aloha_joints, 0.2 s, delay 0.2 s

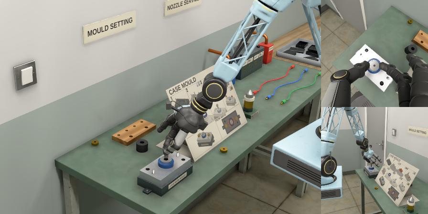R joints -47 19 1 134 9 -5 81, 464 437 141, 37 38 -85, 73 -68 1, 24, tips 0 -25 176, 30 95 176, 0 22 178, -30 94 176. Torso joints 528. Base. Camera -574 1440 1023, 66 -61 -45, -67 -74 2
[-0.821, 0.325, 0.009, 2.347, 0.150, -0.092, 1.419, 0.16, 0.000, -0.025, 0.176, 0.030, 0.095, 0.176, 0.000, 0.022, 0.178, -0.030, 0.094, 0.176, 0.528, 0.000, 0.000, 0.000]

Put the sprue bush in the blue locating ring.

[-0.817, 0.342, 0.016, 2.347, 0.150, -0.110, 1.419, 0.06, 0.000, -0.016, 0.173, 0.030, 0.094, 0.176, 0.000, 0.008, 0.173, -0.030, 0.094, 0.176, 0.528, 0.000, 0.000, 0.000]
